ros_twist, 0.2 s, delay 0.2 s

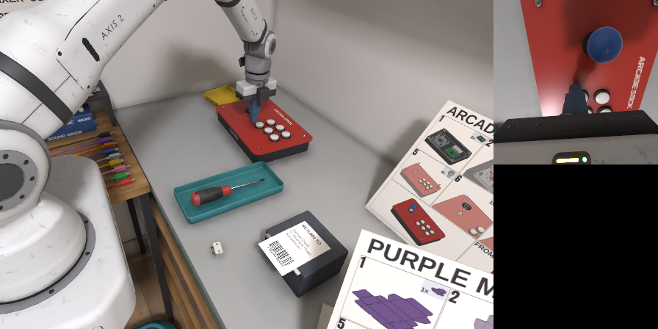R 619 347 69, 1 1 -100, 100 5 1, 0. Base. Camera 184 -346 554, 40 66 -63, 88 -48 6

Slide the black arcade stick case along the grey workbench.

twist: {linear: {x: 0.013, y: -0.003, z: 0.009}, angular: {x: -0.02, y: -0.01, z: 0.12}}
gripper: {position: 0.040}
cmd_vel: {linear: {x: 0.000, y: 0.000}, angular: {z: 0.00}}
